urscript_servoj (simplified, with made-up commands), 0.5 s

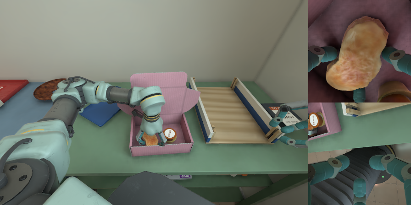R joints 103 52 -81 111 -94 97 -44, 446 -165 251, 3 44 -90, -25 -87 -44, 31, tips 0 -24 147, 20 12 147, -20 12 147. L joints 73 48 -82 127 -140 114 62, 387 202 22, 0 0 -100, 93 37 0, 67, tips 0 41 147, 36 -20 147, -36 -21 147. Torso joints 399. Base. Head 28 42. Camera 100 39 541, 65 35 -67, 47 -88 0
right: servoj([1.8043, 0.9137, -1.4191, 1.9292, -1.6325, 1.6946, -0.7620])
right: rq_move(199)
right: set_thumb([0.000, -0.024, 0.147])
right: set_index([0.020, 0.012, 0.147])
right: set_middle([-0.020, 0.012, 0.147])
left: servoj([1.2714, 0.8372, -1.4228, 2.2190, -2.4383, 1.9951, 1.0771])
left: rq_move(135)
left: set_thumb([0.000, 0.041, 0.147])
left: set_index([0.036, -0.020, 0.147])
left: set_middle([-0.036, -0.021, 0.147])
set_torso([0.399])
set_base([0.000, 0.000, 0.0000])
set_head([0.4870, 0.7316])

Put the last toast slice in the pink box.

right: rq_move(198)
right: set_index([0.021, 0.012, 0.146])
right: set_middle([-0.021, 0.012, 0.146])
left: servoj([1.2945, 0.8395, -1.4137, 2.2281, -2.4196, 2.0144, 1.0738])
left: rq_move(134)
left: set_index([0.036, -0.021, 0.147])
left: set_middle([-0.036, -0.020, 0.146])
set_base([0.000, 0.000, 0.0001])
